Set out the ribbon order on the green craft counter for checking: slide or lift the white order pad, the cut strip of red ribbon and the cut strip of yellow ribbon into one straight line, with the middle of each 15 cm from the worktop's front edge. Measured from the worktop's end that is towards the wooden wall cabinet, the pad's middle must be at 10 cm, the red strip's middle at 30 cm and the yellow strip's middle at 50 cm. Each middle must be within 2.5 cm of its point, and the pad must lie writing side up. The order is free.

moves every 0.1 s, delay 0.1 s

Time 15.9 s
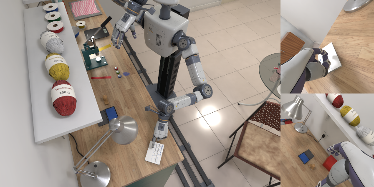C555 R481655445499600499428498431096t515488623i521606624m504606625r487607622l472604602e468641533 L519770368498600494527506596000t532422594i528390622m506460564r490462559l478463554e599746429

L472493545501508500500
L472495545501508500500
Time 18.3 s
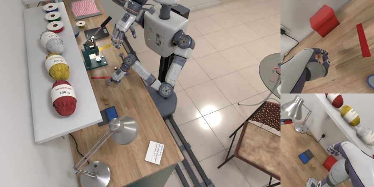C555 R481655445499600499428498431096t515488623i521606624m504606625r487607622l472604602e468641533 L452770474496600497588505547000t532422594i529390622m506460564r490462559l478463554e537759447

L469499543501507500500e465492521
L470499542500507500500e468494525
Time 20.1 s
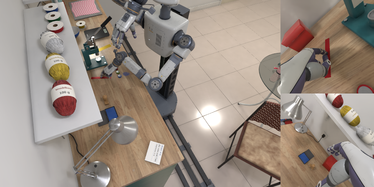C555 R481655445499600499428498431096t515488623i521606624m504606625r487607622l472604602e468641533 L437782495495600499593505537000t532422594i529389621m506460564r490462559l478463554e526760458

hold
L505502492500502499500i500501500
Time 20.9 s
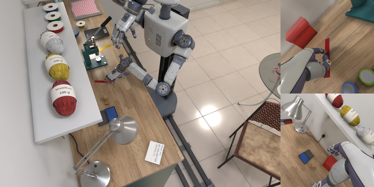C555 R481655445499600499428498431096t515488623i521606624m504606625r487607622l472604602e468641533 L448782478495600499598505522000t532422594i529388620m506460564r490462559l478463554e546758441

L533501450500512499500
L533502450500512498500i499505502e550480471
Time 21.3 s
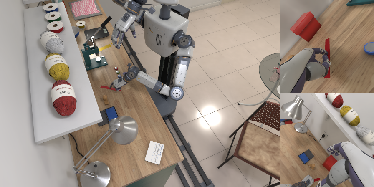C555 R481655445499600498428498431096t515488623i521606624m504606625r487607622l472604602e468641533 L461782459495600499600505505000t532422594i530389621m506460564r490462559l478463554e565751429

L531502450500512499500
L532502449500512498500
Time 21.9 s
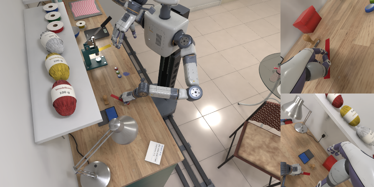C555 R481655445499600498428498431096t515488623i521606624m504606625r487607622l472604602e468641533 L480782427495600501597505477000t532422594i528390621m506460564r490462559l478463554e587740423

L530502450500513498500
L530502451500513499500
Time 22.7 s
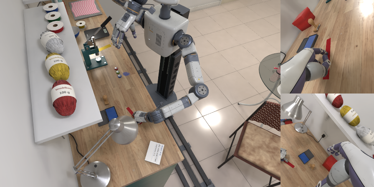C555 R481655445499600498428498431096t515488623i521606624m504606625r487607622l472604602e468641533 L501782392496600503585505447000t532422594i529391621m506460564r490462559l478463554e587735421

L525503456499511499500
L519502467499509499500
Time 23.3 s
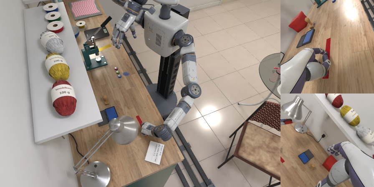C555 R481655445499600499428498431096t515488623i521606624m504606625r487607622l472604602e468641533 L511782375496600504576505435000t532422594i529390621m506460564r490462559l478463554e575731419

hold
hold
L501493499
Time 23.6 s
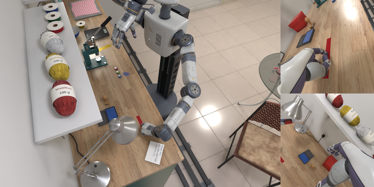C555 R481655445499600499428498431096t515488623i521606624m504606625r487607622l472604602e468641533 L511782374496600503576505435000t532422594i529390621m506460564r490462559l478463554e575731419

L501483499
L500471499i500501501e507486496
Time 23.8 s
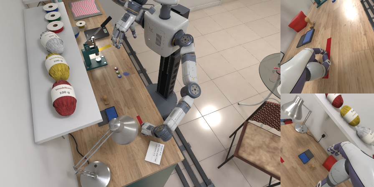C555 R481655445499600499428498431096t515488623i521606624m504606625r487607622l472604602e468641533 L511780374497600503576504435000t532422594i528394623m506460564r490462559l478463554e576730418

L500464500i500497499
L500464501i500496499
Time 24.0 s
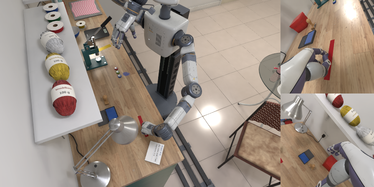C555 R481655445499600499428498431096t515488623i521606624m504606625r487607622l472604602e468641533 L511775374497600503576504435000t532422594i528394623m506460564r490462559l478463554e578727417

L500470501i500497499
L500483500
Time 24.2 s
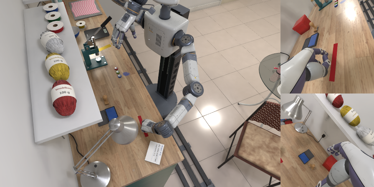C555 R481655445499600499428498431096t515488623i521606624m504606625r487607622l472604602e468641533 L511766374497600502576504435000t532422594i529390622m506460564r490462559l478463554e578725417

hold
hold
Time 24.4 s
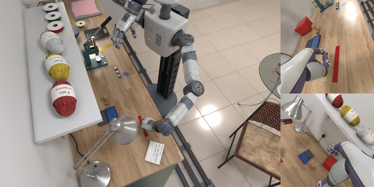C555 R481655445499600499428498431096t515488623i521606624m504606625r487607622l472604602e468641533 L511764374497600503576504435000t532422594i529390622m506460564r490462559l478463554e578724416

hold
L499500500
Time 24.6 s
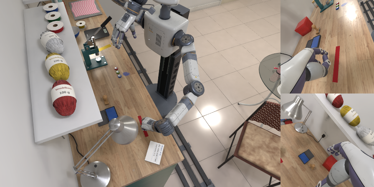C555 R481655445499600499428498431096t515488623i521606624m504606625r487607622l472604602e468641533 L511765374497600503576504435000t532422594i529390622m506460564r490462559l478463554e578724416

B499498501
B497492504
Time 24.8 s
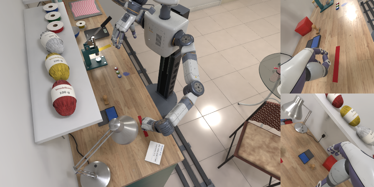C555 R481655445499600499428498431096t515488623i521606624m504606625r487607622l472604602e468641533 L511765374497600503576504435000t532422594i529390622m506460564r490462559l478463554e578724417

B494483508
B489474512
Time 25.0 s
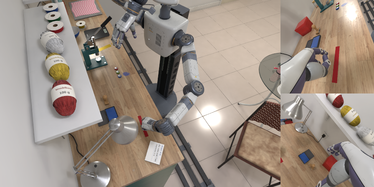C555 R481655446499600499428498430096t515488623i521606624m504606625r487607622l472604602e467641535 L512765376497600503576504435000t532422594i529390622m506460564r490462559l478463554e578724420

B485465515
B482456519
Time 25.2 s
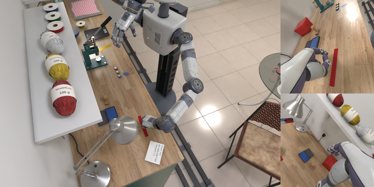C555 R480655454499600499430498428096t515488623i521606624m504606625r487607622l472604602e465641540 L513765384497600503578504437000t532422594i529390622m506460564r490462559l478463554e578724427

B479449523
B475445526
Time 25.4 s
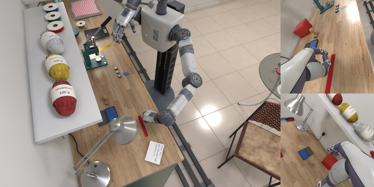C555 R479655463499600499433498426096t515488623i521606624m504606625r487607622l472604602e462641547 L514765394497600503580504440000t532422594i529390622m506460564r490462559l478463554e578724438

B472441528
B470437529
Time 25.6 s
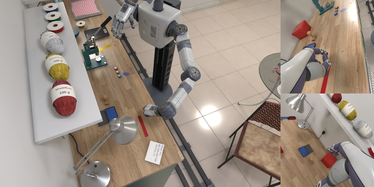C555 R479655470499600499435498424096t515488623i521606624m504606625r487607622l472604602e458641556 L516765403497600503582504443000t532422594i529390622m506460564r490462559l478463554e579724452

B467435530
B464436530
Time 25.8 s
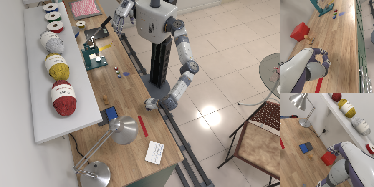C555 R478655481499600499438498421096t515488623i521606624m504606625r487607622l472604602e453641567 L518765416497600502584504446000t532422594i529390622m506460564r490462559l478463554e578724467

B464437531
B464439530
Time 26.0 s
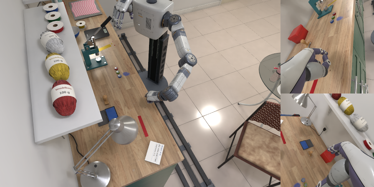C555 R478655494499600498442498419096t515488623i521606624m504606625r487607622l472604602e449641577 L520764430497600502586504450000t532422594i529390622m506460564r490462559l478463554e578724484

B464443528
B466448526
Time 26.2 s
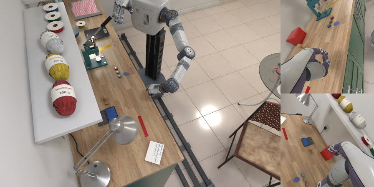C555 R477655508499600498446498416096t515488623i521606624m504606625r487607622l472604602e445641587 L523764446497600502589504454000t532422594i529390622m506460564r490462559l478463554e578724499

B469455523
B471461521
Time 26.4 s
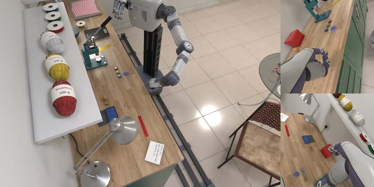C555 R477655515499600498448498414096t515488623i521606624m504606625r487607622l472604602e442641596 L524764454497600502590504457000t532422594i529390622m506460564r490462559l478463554e578724512

B476468517
B481475513
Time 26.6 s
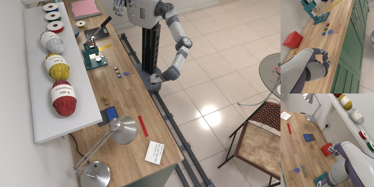C555 R477655522499600498450498413096t515488623i521606624m504606625r487607622l472604602e440641602 L526764463497600501591504459000t532422594i529390622m506460564r490462559l478463554e578724522

B487483509
B493490505
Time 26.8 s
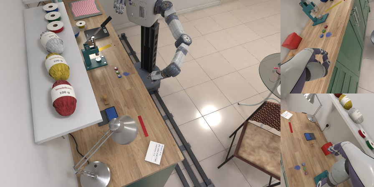C555 R477655526499600498452498412096t515488623i521606624m504606625r487607622l472604602e439641606 L527764468497600501592504460000t532422594i529390622m506460564r490462559l478463554e578724528

hold
hold
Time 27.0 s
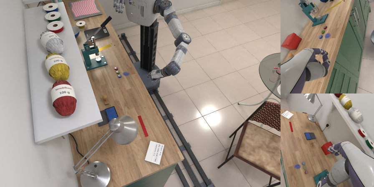C555 R476655527499600498452498412096t515488623i521606624m504606625r487607622l472604602e438641606 L527764469497600501592504461000t532422594i529390622m506460564r490462559l478463554e578724529

hold
hold
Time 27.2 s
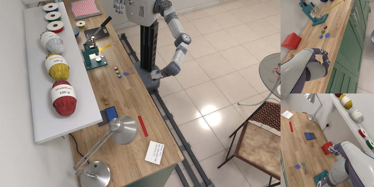C555 R477655526499600498452498412096t515488623i521606624m504606625r487607622l472604602e438641606 L527765468497600502592504461000t532422594i529390622m506460564r490462559l478463554e578724529

hold
hold
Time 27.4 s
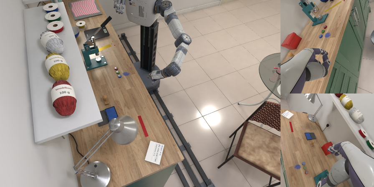C555 R477655526499600498452498412096t515488623i521606624m504606625r487607622l472604602e438641606 L527765468497600502592504461000t532422594i529390622m506460564r490462559l478463554e578724529

hold
hold
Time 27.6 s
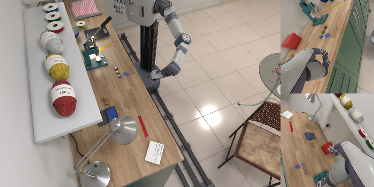C555 R476655526499600498452498412096t515488623i521606624m504606625r487607622l472604602e438641606 L527764468497600502592504461000t532422594i529390622m506460564r490462559l478463554e578724529

hold
hold
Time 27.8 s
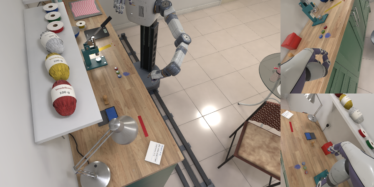C555 R477655526499600498452498412096t515488623i521606624m504606625r487607622l472604602e438641606 L527765468497600502592504461000t532422594i529390622m506460564r490462559l478463554e578724529

L488497509500501500500
L476495518500503501500
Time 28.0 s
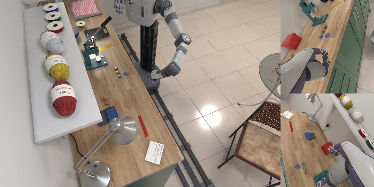C555 R477655526499600498452498412096t515488623i521606624m504606625r487607622l472604602e438641606 L525764469497600502592504460000t532422594i529390622m506460564r490462559l478463554e578724529

L464494528500505501500
L458493534500505501500
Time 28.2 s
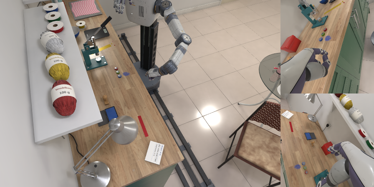C555 R477655526499600498452498412096t515488623i521606624m504606625r487607622l472604602e438641606 L519763474496600502590504457000t532422594i529390622m506460564r490462559l478463554e579726530

L454493538501506501500
L456494539501506501500e496505500
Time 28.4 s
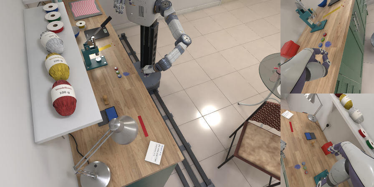C555 R477655526499600498452498412096t515488623i521606624m504606625r487607622l472604602e438641606 L507761484496600502588505453000t532422594i529390622m506460564r490462559l478463554e579728530

L455495540501506502500
L457496540501506502500
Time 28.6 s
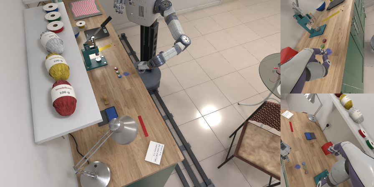C555 R477655526499600498452498412096t515488623i521606624m504606625r487607622l472604602e438641606 L500760490495600502586505450000t532422594i529390622m506460564r490462559l478463554e577729530

L458499541501505502500
L458500542501505502500
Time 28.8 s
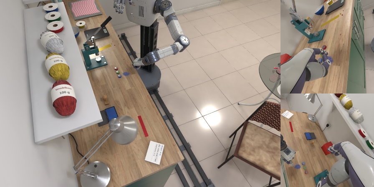C555 R477655526499600498452498412096t515488623i521606624m504606625r487607622l472604602e438641606 L492760498494600503584507447000t532422594i529390622m506460564r490462559l478463554e575731530

L459501543502504501500
L459501543502503501500e483507498
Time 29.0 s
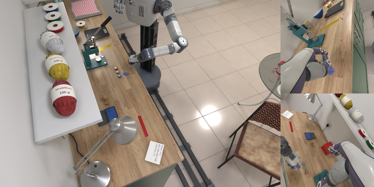C555 R477655526499600498452498412096t515488623i521606624m504606625r487607622l472604602e438641606 L484760507493600504583508444000t532422594i529390622m506460564r490462559l478463554e572733530

L459503544501503502500e482507498
L460503543501502502500
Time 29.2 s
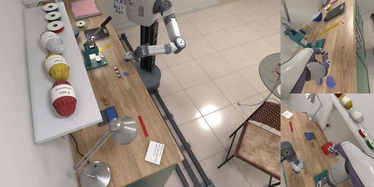C555 R477655526499600498452498412096t515488623i521606624m504606625r487607622l472604602e438641606 L476761516493600505582509443000t532422594i529390622m506460564r490462559l478463554e568734529

L460505544501501502500
L460506543501500502500
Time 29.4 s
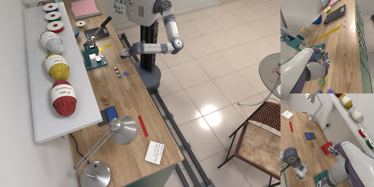C555 R477655526499600498452498412096t515488623i521606624m504606625r487607622l472604602e438641606 L468761525492599506581510442000t532422594i529390622m506460564r490462559l478463554e564736529

L459507543501500502500
L458508542501499502500
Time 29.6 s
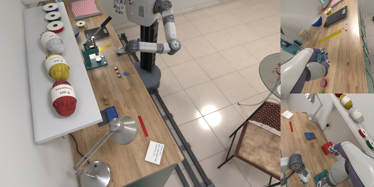C555 R477655526499600498452498412096t515488623i521606624m504606625r487607622l472604602e438641606 L459763534491599507581511442000t532422594i529390622m506460564r490462559l478463554e558739530

L458509542501498502500
R499500500 L458509540501497502500e468508504
